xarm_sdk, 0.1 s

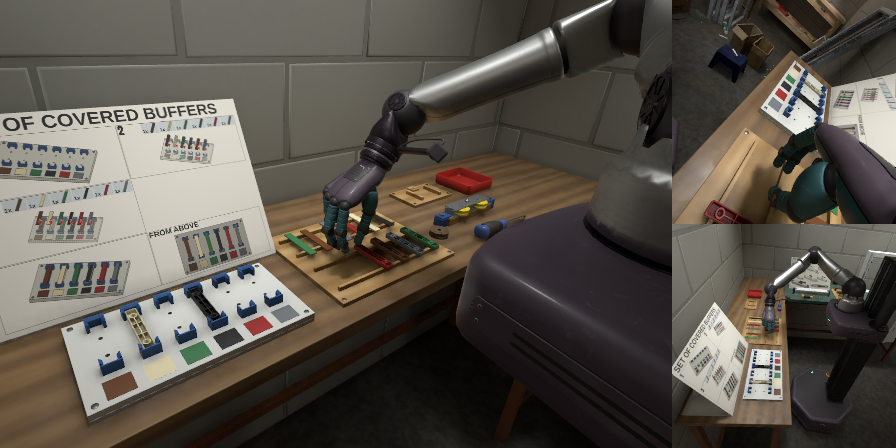R 465 41 59, 0 0 -100, -12 99 0, 22, tips 15 28 124, 24 65 126, 7 66 126, -10 40 66, -21 39 59. Base. Camera -33 405 398, 74 -50 -45, -53 -85 6
arm.set_servo_cartesian([465.4, 40.7, 59.1, 179.9, 0.2, -172.9])
arm.set_gripper_position(195)
arm.move_thumb(15.0, 28.3, 124.0)
arm.move_index(24.1, 64.9, 125.5)
arm.move_middle(6.6, 65.7, 125.8)
arm.move_ring(-9.8, 40.0, 65.7)
arm.move_little(-21.5, 39.1, 59.4)
base.move(0.0, 0.0, 0.0)

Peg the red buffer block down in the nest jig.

arm.set_servo_cartesian([464.9, -9.0, 51.6, 179.9, 0.1, -173.0])
arm.set_gripper_position(194)
arm.move_thumb(14.9, 28.4, 124.0)
arm.move_index(24.3, 64.8, 125.6)
arm.move_middle(6.6, 65.3, 125.8)
arm.move_ring(-9.8, 39.8, 65.6)
arm.move_little(-20.9, 38.7, 59.8)
base.move(0.1, 0.0, 0.0)
